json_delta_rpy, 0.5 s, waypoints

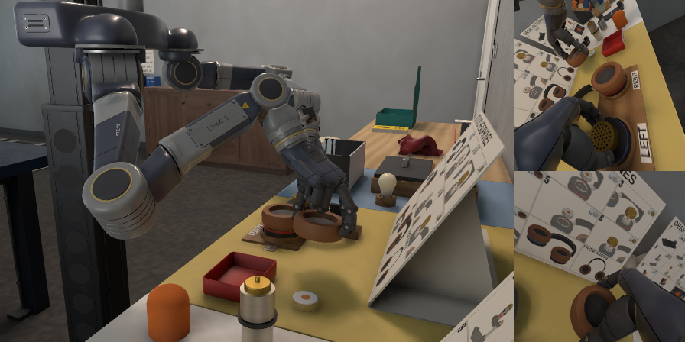R 495 -297 96, 0 0 -100, 87 -50 0, 84, tips 15 -4 125, 23 96 127, 6 93 126, -10 43 56, -22 42 51. L 451 -25 51, 0 0 -100, -24 97 0, 45, tips 15 -17 125, 24 -77 125, 6 -77 126, -10 -40 59, -21 -41 54. Base. Camera 492 -1017 373, -15 96 -26, 99 16 1

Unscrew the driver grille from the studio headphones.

{"right": {"position": {"x": 0.4, "y": 0.2, "z": -0.2}, "grip": 0.71, "thumb": {"thumb_x": 2.8, "thumb_y": 43.1, "thumb_z": -0.1}, "index": {"index_x": -2.1, "index_y": -17.6, "index_z": 1.8}, "middle": {"middle_x": 0.9, "middle_y": -22.4, "middle_z": -4.1}, "ring": {"ring_x": 0.6, "ring_y": -1.2, "ring_z": 0.0}, "little": {"little_x": 0.4, "little_y": 0.0, "little_z": -0.1}}, "left": {"position": {"x": 0.2, "y": -0.4, "z": -0.6}, "rotation": {"roll": -0.2, "pitch": 0.0, "yaw": 40.9}, "grip": 0.33, "thumb": {"thumb_x": 1.6, "thumb_y": -20.6, "thumb_z": -4.5}, "index": {"index_x": -1.6, "index_y": 11.8, "index_z": -2.2}, "middle": {"middle_x": -0.1, "middle_y": 11.8, "middle_z": -3.5}, "ring": {"ring_x": -0.5, "ring_y": -1.9, "ring_z": -2.2}, "little": {"little_x": -0.2, "little_y": -1.1, "little_z": -2.0}}, "base": {"forward": -0.4, "left": 0.2, "turn_left": 0.0}}
